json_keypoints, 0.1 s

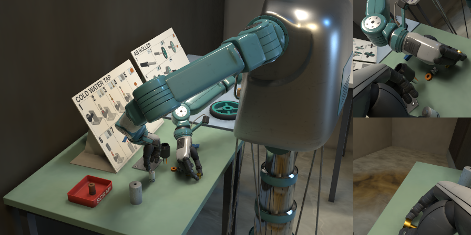R 240 143 15, -55 1 -84, 2 100 0, 6, tips 15 31 124, 16 61 125, 6 45 63. L 372 224 72, 0 0 -100, -8 100 0, 35, tips 15 -21 125, 21 -72 126, 4 -72 125. Base. Camera -300 1354 886, 41 -80 -44, -89 -45 -1
{"right": {"points": [306.1, 142.0, 115.2, 239.9, 130.1, 14.9, 240.5, 156.5, 14.9], "thumb": [14.7, 31.4, 124.0], "index": [16.4, 60.7, 125.0], "middle": [6.5, 44.9, 62.8]}, "left": {"points": [372.2, 224.2, 192.1, 370.0, 251.9, 72.1, 374.3, 196.7, 72.1], "thumb": [15.3, -21.4, 124.6], "index": [21.1, -71.7, 125.6], "middle": [4.0, -72.0, 125.2]}, "base": [0.0, 0.0, 0.000]}

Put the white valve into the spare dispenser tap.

{"right": {"points": [306.1, 142.0, 115.3, 240.0, 133.3, 15.0, 240.5, 153.3, 15.0], "thumb": [17.2, 53.7, 116.2], "index": [19.5, 39.5, 116.3], "middle": [6.4, 44.9, 62.6]}, "left": {"points": [371.3, 224.8, 181.4, 369.0, 252.6, 61.4, 373.3, 197.2, 61.4], "thumb": [14.7, -21.2, 124.6], "index": [21.0, -71.6, 125.6], "middle": [4.0, -71.5, 125.2]}, "base": [0.1, 0.1, 0.000]}
